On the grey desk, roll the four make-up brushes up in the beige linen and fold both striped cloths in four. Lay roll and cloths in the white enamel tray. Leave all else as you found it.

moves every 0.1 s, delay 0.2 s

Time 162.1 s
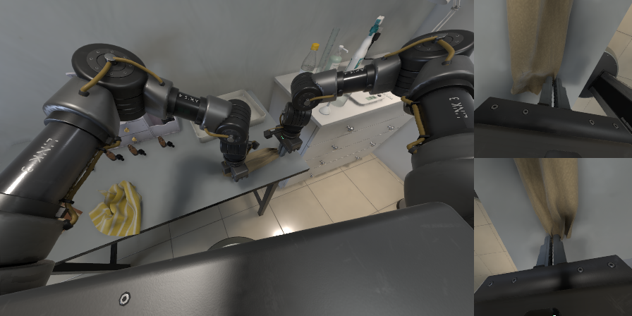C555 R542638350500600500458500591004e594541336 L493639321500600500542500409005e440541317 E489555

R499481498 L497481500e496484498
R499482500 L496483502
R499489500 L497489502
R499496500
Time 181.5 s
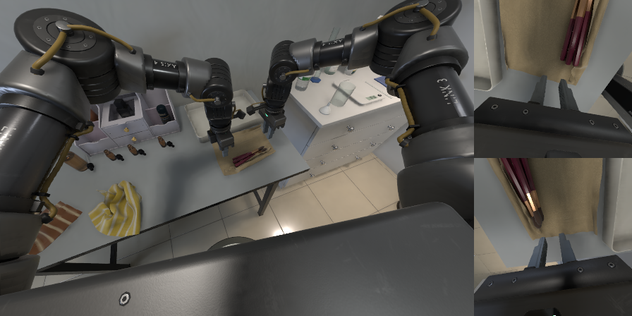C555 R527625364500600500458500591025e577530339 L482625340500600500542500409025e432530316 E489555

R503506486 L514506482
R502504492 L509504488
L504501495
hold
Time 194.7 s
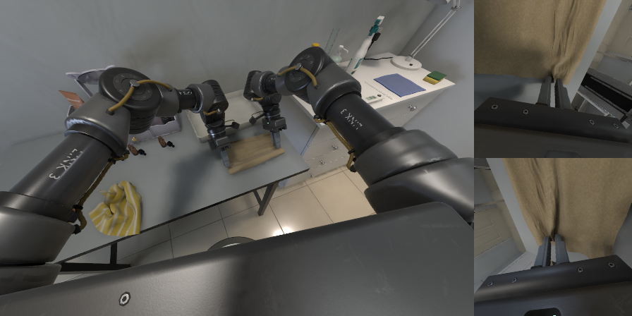C555 R539638358524582448465557575010e540550341 L485638334524582448534442426009e440551318 E489555

R500491505507500503500e528476503 L498493502507499503500
R499488505508499503497e529473502 L499488502508500503497
R497485501510499505500e538469500 L502484502510500505500
R495484497513500506490e548467497 L506483501513500506490
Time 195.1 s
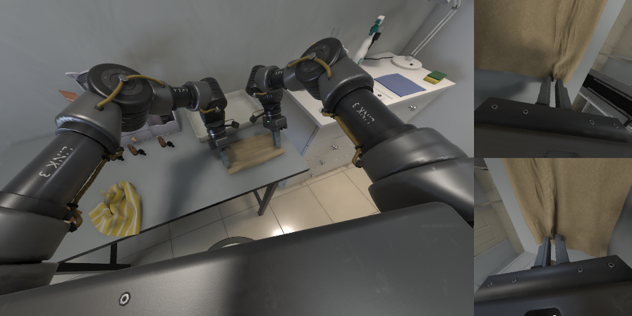C555 R539636359522585453464552577010e546545342 L484637334522585453536448423010e436548317 E489555

R494484493514501507500e549471495 L512483501515500507500
R492487489514500507500e546478493 L516486500515500507500
R491491488514500507500 L517490500513500506500
R491496488513500507500 L516496500512500505500
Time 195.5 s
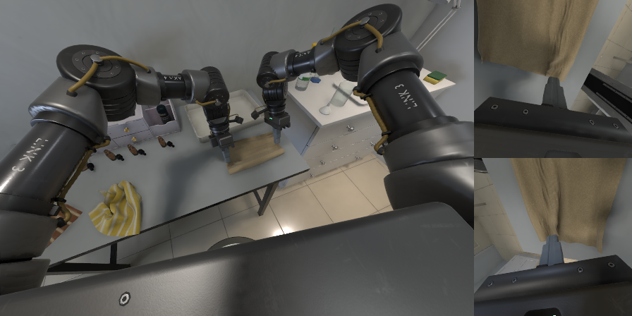C555 R537630359516593468460536585000e563533341 L486630335515594468540465415000e433540317 E489555

R491499488512500506500 L516499500512500505500
R490499487511500506500 L517499499512500506500
R489499485511500506500 L518499498512500506500
R490499485511500505500 L517499498511500505500
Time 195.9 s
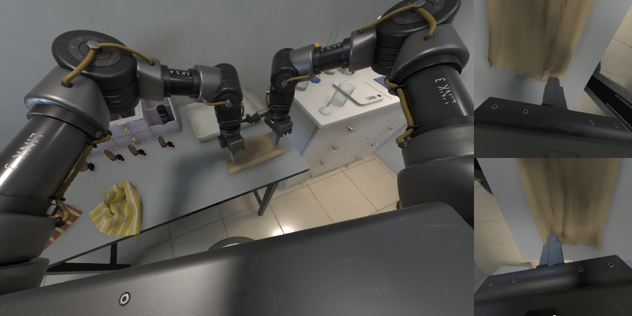C555 R534628354507599486458515589000e577529339 L493628335507599485542484411000e438536317 E489555

R494500490507500503500 L511500499507500503500
L504500500503500501500
hold
hold
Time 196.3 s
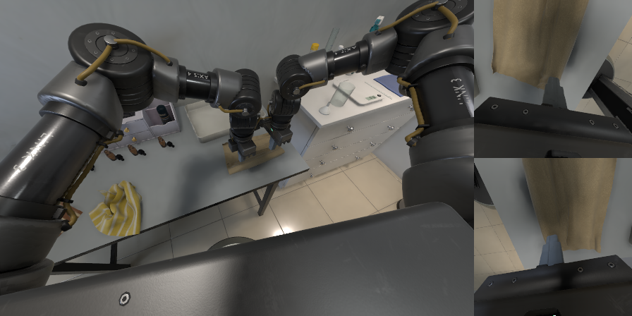C555 R530628349500600501457499591000e582529338 L499628335500600500543500409000e446534315 E489555

hold
R504499512500500500510 L493499510500500500510
R507498526500500500515 L486498522500500500515e495496500
R509499533 L481499529
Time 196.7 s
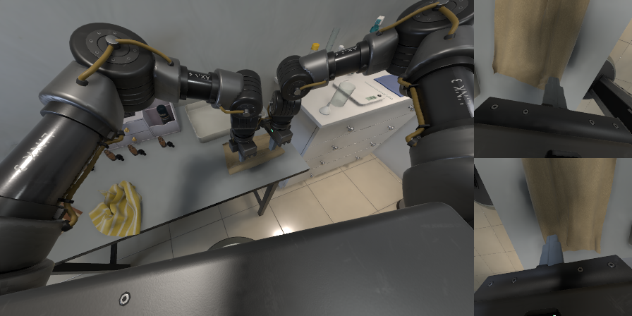C555 R530628349500600500458500591000e583529337 L500628335500600500543500410000e447534315 E489555

R507499532500500500521 L483499527
R507499529 L484500525
R505499527e492499502 L484500524
R504501526e492499502 L485501522
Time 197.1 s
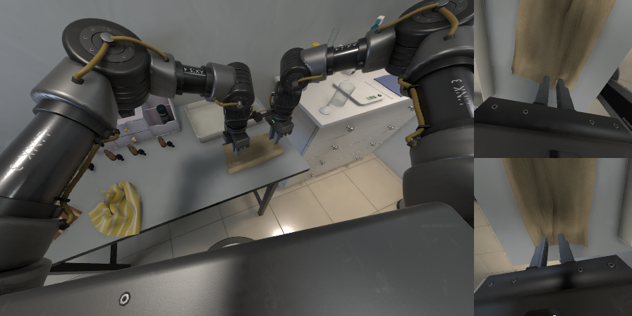C555 R533627360500600500458500591022e583529337 L493627344500600500543500409015e444533315 E489555

R502503526 L486502522
R501507524 L487504521
R501509522 L487506520500500500509
R501510521 L488508519
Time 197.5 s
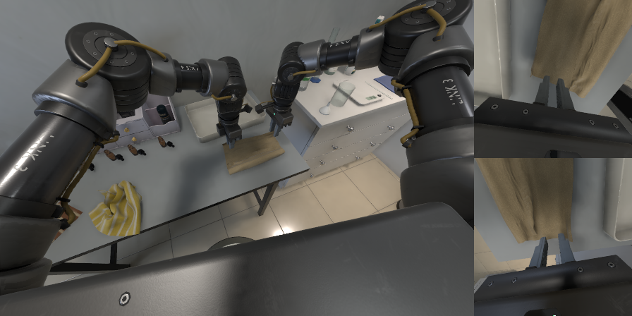C555 R535628371500600500458500591022e579530339 L487628354501600500543500410015e444534316 E489555

R500511519 L489509517
R499508512 L494506510
hold
L500499500
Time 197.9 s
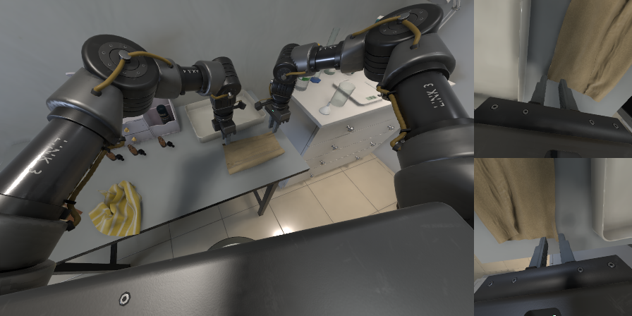C555 R535632380500600500458500591022e574534340 L482631362501600500543499410024e445538316 E489555

hold
hold
hold
hold
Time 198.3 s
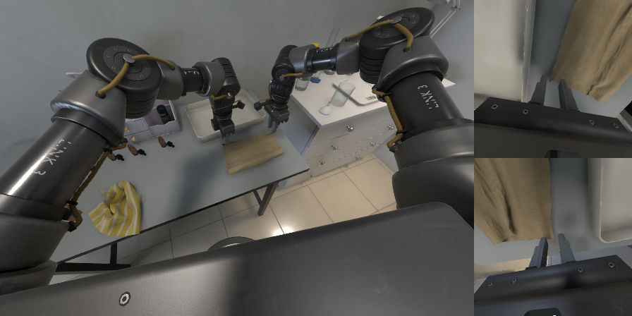C555 R535632381500600500457499591022e573535341 L482631363501600500542500409024e446539316 E489555

hold
R501503499 L500506499
R502508499 L499512499
R502511500 L499515499
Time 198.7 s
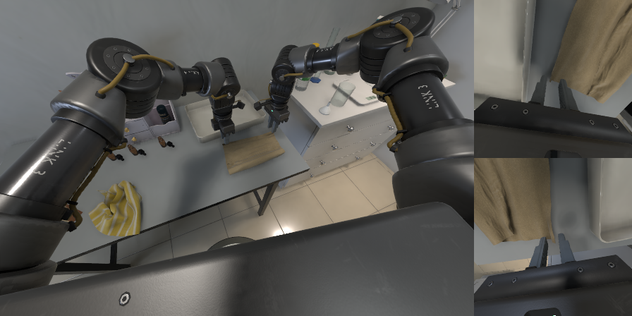C555 R535632381500600501458499591022e573535341 L482631363501600500543500409024e446539316 E489555

R501510500 L499513500
R500508500 L499510500
R500507499 L499508499
R500506500 L500507500
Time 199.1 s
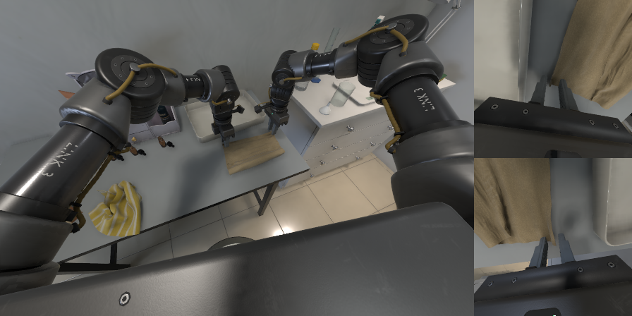C555 R535637380500600500457500591022e573537341 L482637362501600500543500410024e446542316 E489555

R500506500 L500506500
hold
L500501500
hold
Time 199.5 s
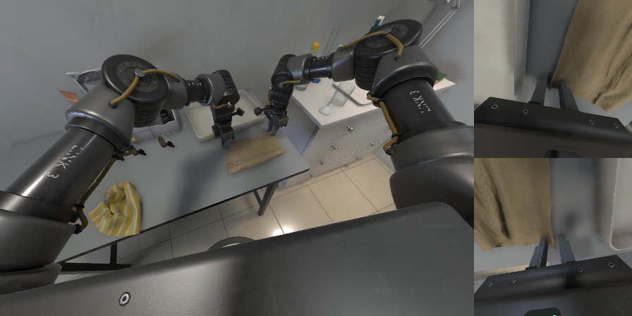C555 R535639381500600500458499591022e573539341 L481639362500600500543500410024e446545316 E489555

hold
hold
R500500500500500500494 L500500500500500500494
R500500499 L500500499
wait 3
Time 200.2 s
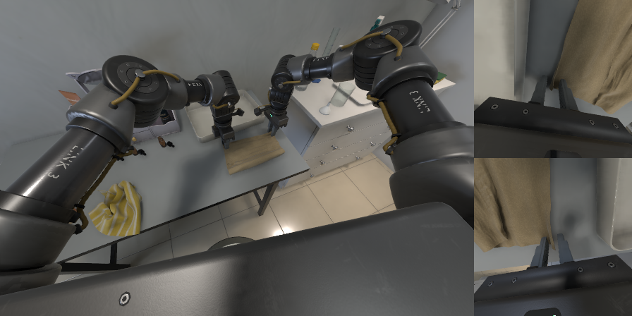C555 R535639381500600500458499591016e573539341 L482640362500600500543500410024e446545316 E489555

hold
R500500500500500500495 L500499500500500500494
hold
hold
hold
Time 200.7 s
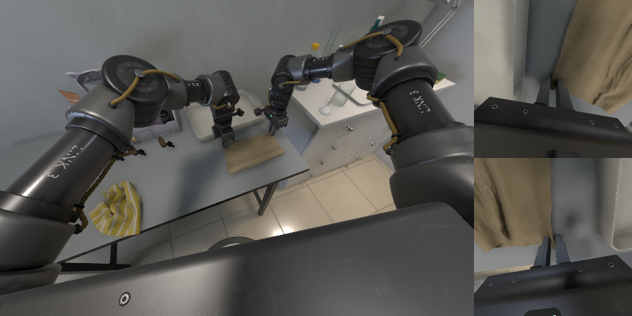C555 R535639380500600500458499591011e573539341 L481640362500600500543500410012e446545316 E489555

R500500499500500500497 L500500499500500500496
hold
R501499499500500500497
hold
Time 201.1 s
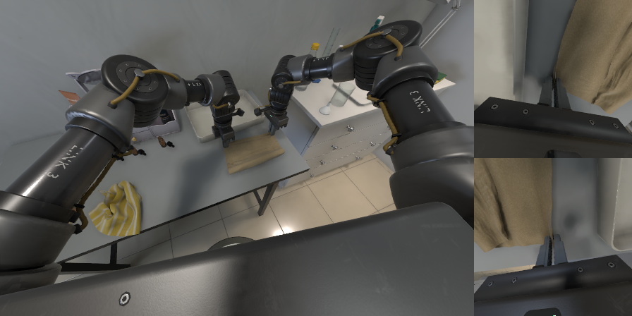C555 R535639380500600500457499591006e573540341 L482639362500600500543500409006e446545316 E489555

L500500500500500500495
hold
hold
hold
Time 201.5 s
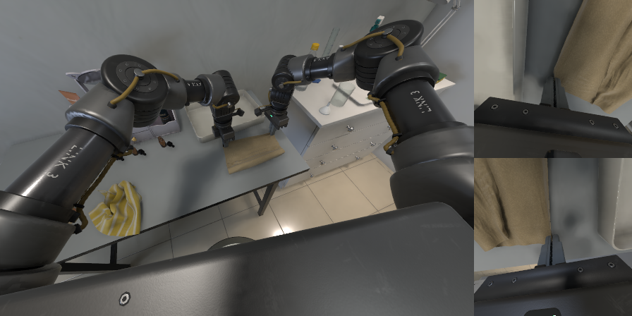C555 R536639380500600500457499591002e574539341 L482639362500600500543500409002e446545316 E489555

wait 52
R500495499 L500494498
R500490498 L500488497
R501486497 L501483496
R501485496 L501482495
R501484495 L502481494
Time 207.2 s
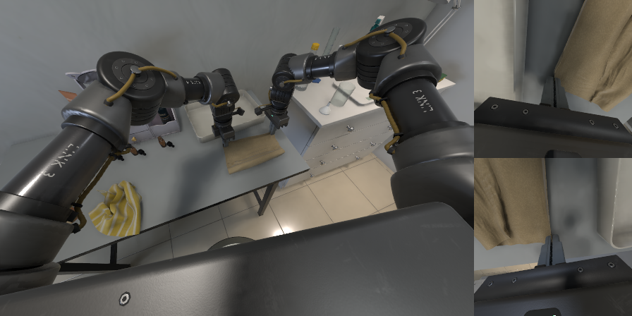C555 R536637380500600500458499591002e574538341 L482637361501600500542500409002e445543316 E489555

R502484495 L502481494
R503483493 L502480491
R504482490 L503478488
R504480487 L505476484
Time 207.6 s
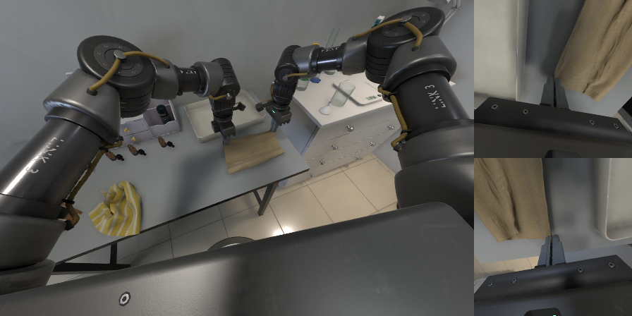C555 R536631378500600501457499590002e577534340 L483630359501600500542500409002e443537316 E489555

R505480485 L505476481
R505481484 L505478480
R506485483 L505481480500500501500
R505488483501500501500 L506485480501500501500
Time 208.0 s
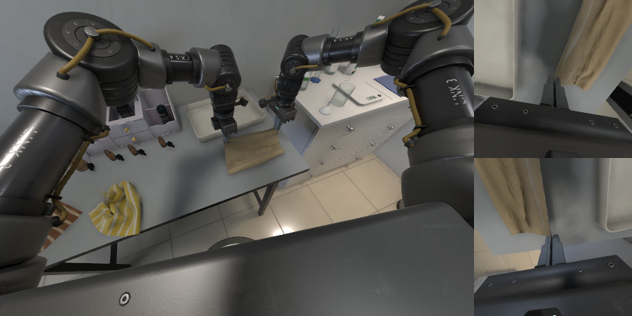C555 R538623373500600501458499591002e582529338 L484621353501600500543500410002e439530315 E489555

R505491484503500502500 L506488481503500502500
R505492484505500502500 L506491481504500502500
R505493484505500502500 L506491480504500502500e501487496
R504494484504500502500 L505492480504500502500e504482494
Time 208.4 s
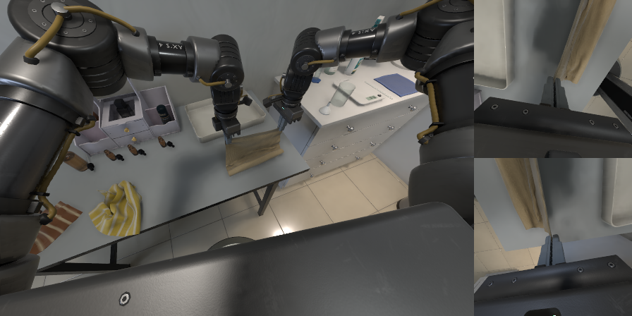C555 R540618367498600503458497590002e589525334 L487614345499600503543503410002e437525314 E489555

R504494483504500502500 L505494479504500502500e506483494
R505496482504500502500 L506496478504500502500e506489496
R505498483504500502500 L506497479504500502500
R503499490 L504498487
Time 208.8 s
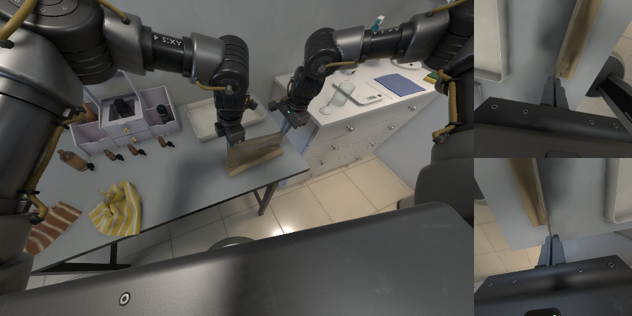C555 R542616360495599509458490590002e597524331 L489611338496600509543509410002e438519312 E489555

L501499495501500501500
R500500500
hold
hold
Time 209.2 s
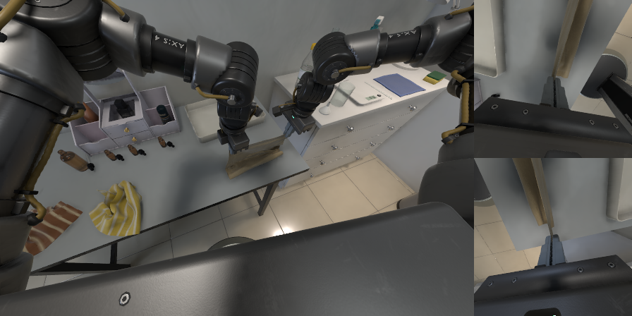C555 R543615356493599513458485590002e601524329 L491610332494599513542514410002e440517312 E489555

hold
hold
hold
hold
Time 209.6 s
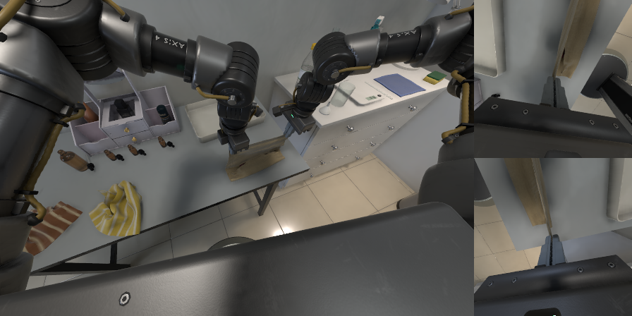C555 R543615356494599513458486590002e601524329 L491610332494599513542514410002e440517312 E489555

R502501494502500501500 L502501492501500501500
R504502487504500501500 L505502484502500501500
R506503483505500502500 L507504479503500502500
R505504484505500502500 L507505480503500502500
R504506486504500502500 L506507482503500502500
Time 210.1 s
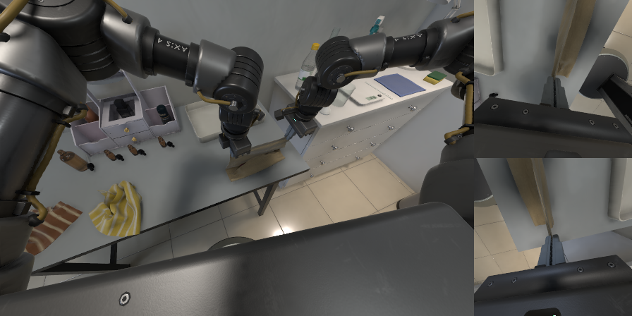C555 R544616352493598516458482589002e603524328 L492611328494599515542516411002e441517311 E489555

R504508487504500502500 L505508483503500501500
R504510486504500502500e510505495 L505511482
R504512485503500502500 L506513481
R504513486503500501500 L506517481
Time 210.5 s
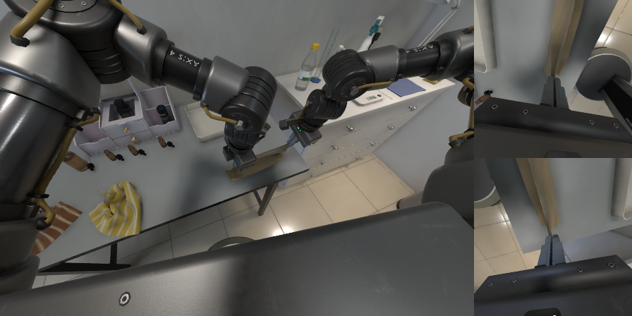C555 R546619347489597522459475588002e608527325 L495614321492598519542521412002e446518311 E489555

R504516487503500501500 L505519484
R503517489503500501500 L504521486
R502516491503500501500 L503521489
R501515494502500501500 L502520491
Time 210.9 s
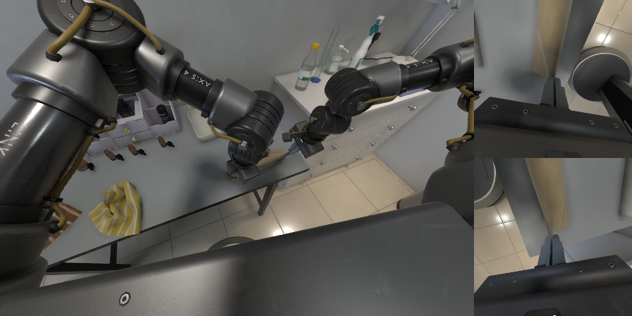C555 R548624341487596526459471587002e611530325 L497621314492598519542521412002e451522312 E489555

R501515496 L501519494e508511501
R501515497 L500519495
R500514497 L501518496
R500515497 L500518497
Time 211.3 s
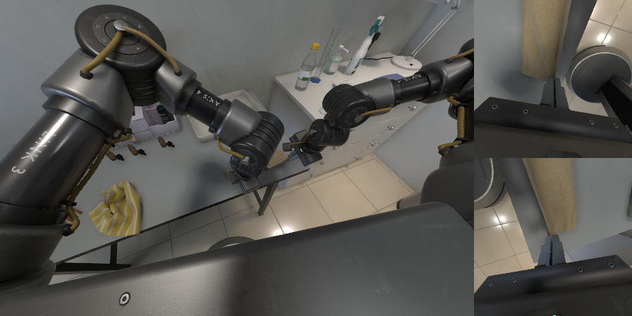C555 R548631339486595528460468586002e612537325 L498629310492598519542521412002e455529312 E489555

R500513498 L500517498
R500508500 L499511499
R500503500 L500504499
hold
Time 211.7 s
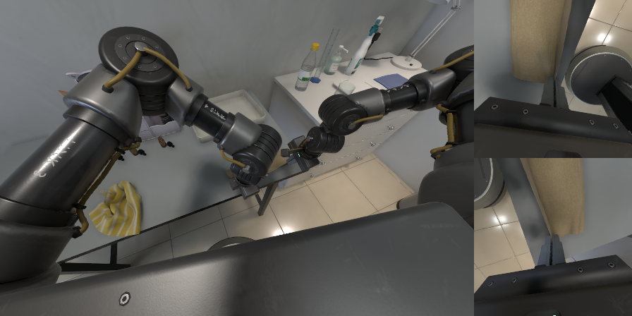C555 R548637338487595528460469586002e612541326 L498637309492598519542521412002e457534313 E489555

hold
hold
R500503500 L499503500
R500505500500500500506 L499505500500500500510
R500504500 L500505500500500500506
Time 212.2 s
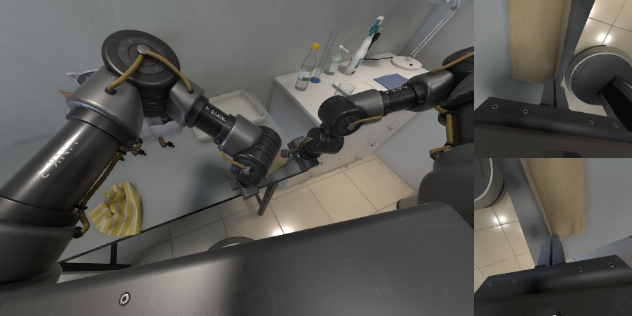C555 R548637338486595528460469586002e612542326 L498637309492598519542521412002e457535313 E489555

R500501500500500500508 L500502500500500500508
hold
hold
hold
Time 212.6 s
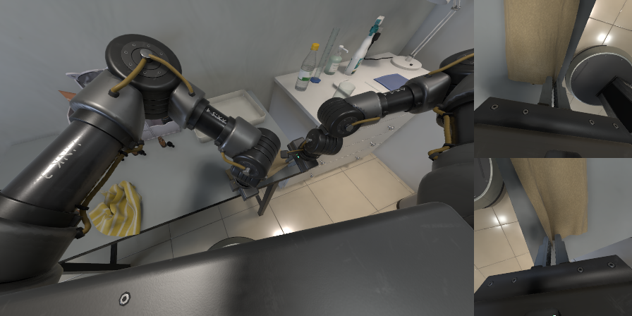C555 R548638338486595528460469586010e612543326 L498639309492598519542521411006e457537313 E489555

L500499500
R501497499499500499500 L501496499499500500500
R501494497497500498500 L501493498497500499500
R501490496496500498500 L501490497497500498500
R500487496495500498503 L500487498496500498497
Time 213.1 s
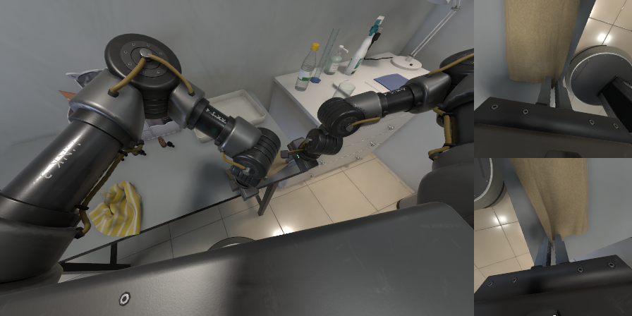C555 R548638338487595528460469586010e612543326 L498638309492598519542520411010e457536313 E489555

R495483497493500497503 L503484503495500498500
R488482498492500496490 L505482509494500498495
R480483499491500495500e467476515 L506483516494500497495
R476487500491500496500e463480515 L506487520494500497500
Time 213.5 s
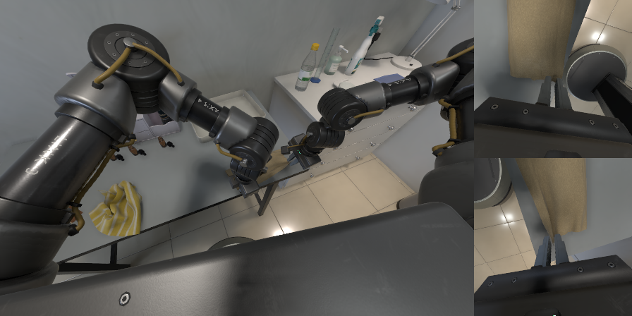C555 R548633336490597521459477588011e609537327 L499633309494599513542514410004e453533314 E489555

R476492502493500496500 L506492521495500497500
R478497503494500498500 L506497519496500498500
R480500503495500498500 L505500518
R481500503496500498500 L505500518498500499500
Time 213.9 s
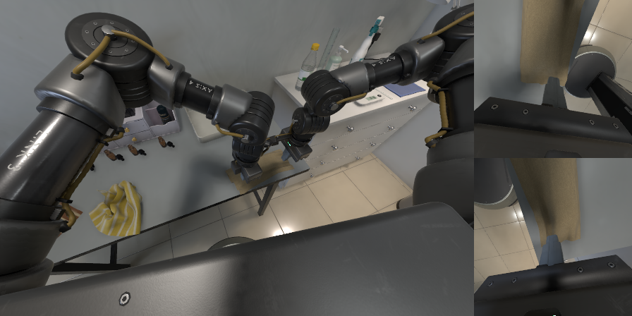C555 R540628336496599510458489590000e596530333 L502627316498600505543505410000e449531314 E489555

R481499504496500498500 L504500517498500499500
R482499504496500498500 L503500517498500499500
R488500503497500499500 L502500511499500499500
hold
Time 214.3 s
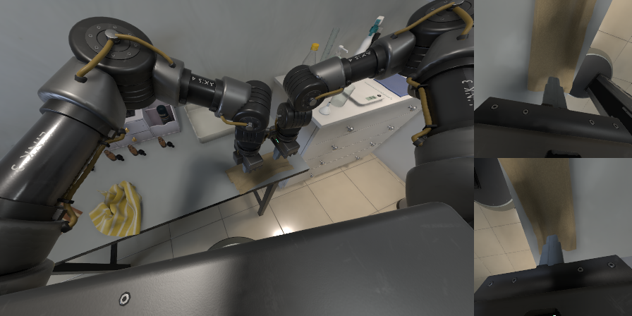C555 R532627338499600503458497591000e586529337 L503627324499600501543501409000e449532314 E489555

hold
hold
hold
R508500506500500500524 L491501498500500500524
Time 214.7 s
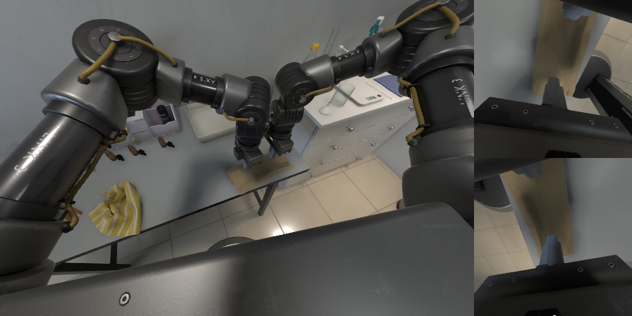C555 R529627338500600500458500591000e582529338 L504627326500600500542500409000e449533314 E489555

R516501512500500500540 L482501497500500500540e485497502
R519502515500500500540 L479501497500500500540e481495502
R517502514500500500540 L481502498500500500540
R514503512500500499540 L484503498500500500540
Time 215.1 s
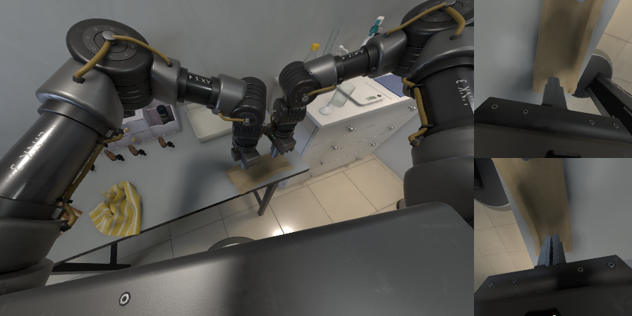C555 R532627341500600500458499591010e586529337 L501628326500600500542500409000e446532315 E489555

R511504510500500499533 L487504498500500500540
R508508507 L490507498500500501529
R506511506 L492511498
R505515505e502506501 L494515499
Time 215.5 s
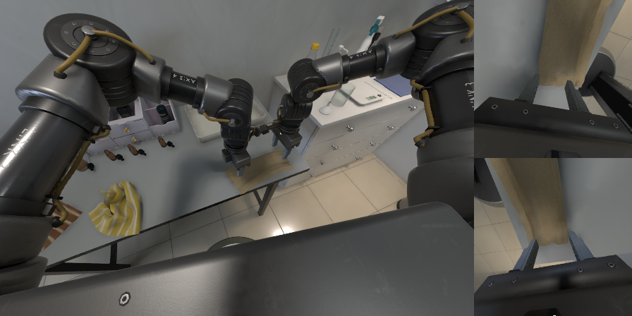C555 R538629346500600500457500590068e590530335 L494628325500600500542500409057e440531316 E489555

R503516504 L496517500
R501515502 L498515500
R500513500 L499513500
R500511500 L500511500
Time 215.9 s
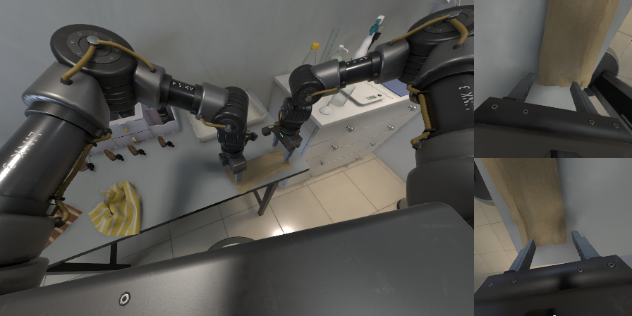C555 R540634348500600500458500591072e590533336 L491634325499600500542500409072e438535316 E489555

R500509500 L500510500
R500506500 L500506500
hold
hold
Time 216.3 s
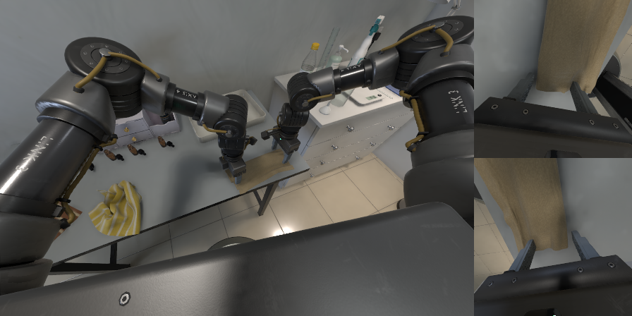C555 R540639348500600500457500590072e590537337 L491639325499600500542500409072e439539317 E489555

hold
R500499500500500500492 L500500500500500500492
hold
hold
hold
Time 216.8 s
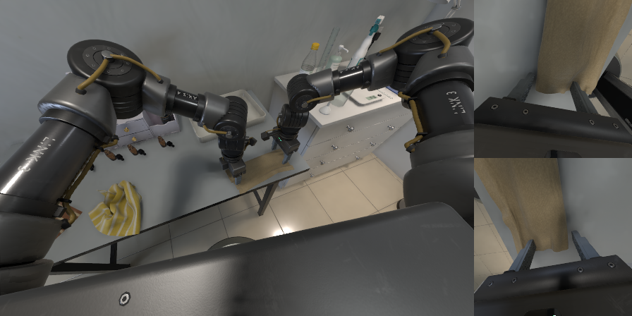C555 R540639348500600500457500590072e590537337 L491639325499600500542501409069e439540317 E489555

R499500500500500500492 L500499500500500500490
L500500500500500500490
hold
hold
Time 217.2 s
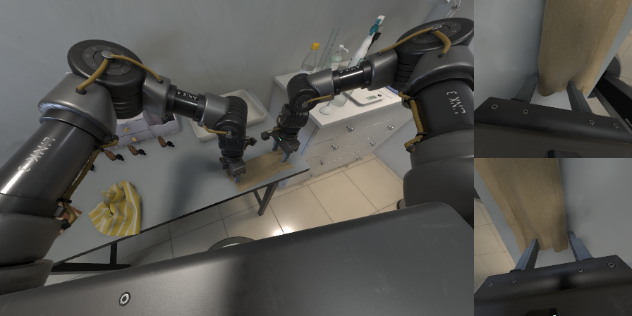C555 R540639348500600500457500591056e590537337 L491639325499600500542500409054e439540317 E489555

R500500499500500500491 L500499500500500500493
hold
R500500500
L499500500
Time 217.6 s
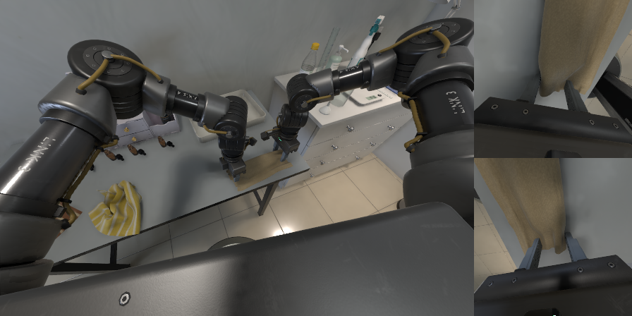C555 R540639348500600500457500591047e590537337 L491639325499600500542500409047e439540317 E489555

R500500500500500500493 L499500500500500499492
hold
R500500500 L500500500500500500500
hold
hold
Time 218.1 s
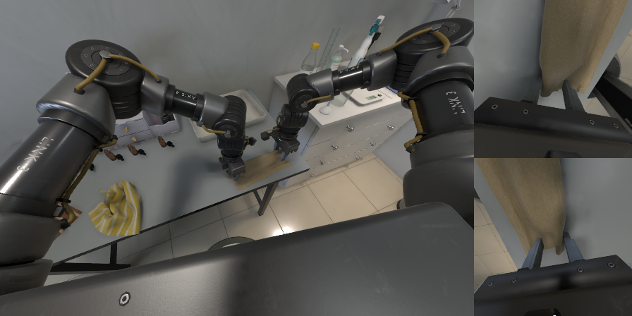C555 R540639348500600500457500591040e590537337 L491639325500600500542500409039e438540317 E489555

hold
R500500500500500500491 L500500500500500500492
hold
L500500500
hold
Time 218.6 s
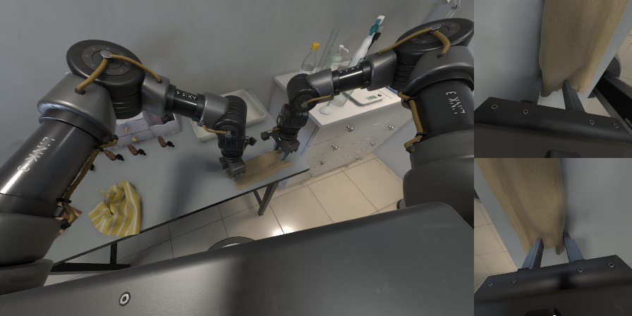C555 R540639348500600500457500591040e590537337 L491639325500600500542500409039e439540317 E489555

hold
hold
R499500500500500500492 L500500500500500500492
hold
hold
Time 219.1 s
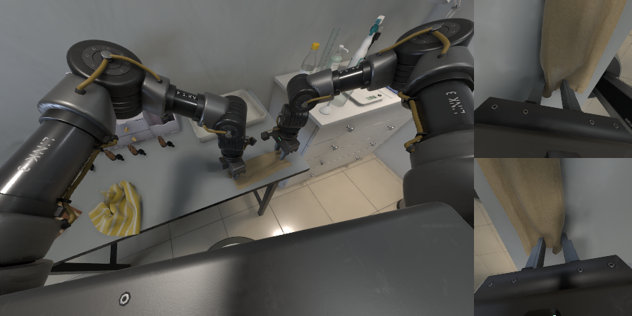C555 R540639348500600500457500591031e590537337 L491639325500600500542500409031e439540317 E489555

L499500500
R500500500500500500492 L499500501500500500492
hold
hold
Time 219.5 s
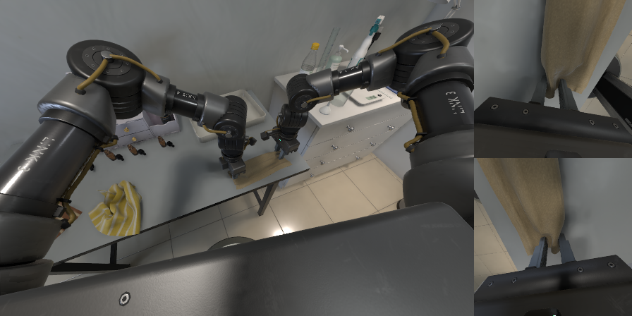C555 R539639348500600500458500591017e590537337 L491639325500600500542500409017e439540317 E489555

hold
R500500500500500500493 L500500500500500500493
hold
hold
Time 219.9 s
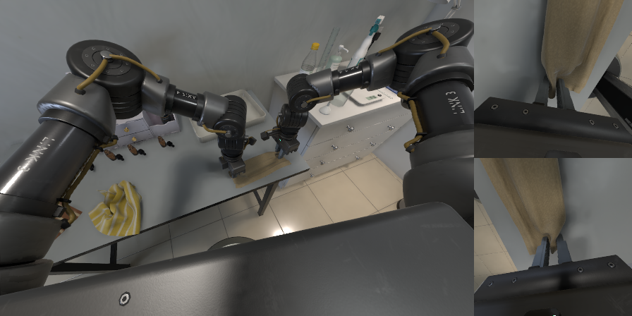C555 R539639348500600500457500591010e590537337 L491639325500600500542500409010e439540317 E489555

hold
L500501500500500500495
hold
L499501500
hold
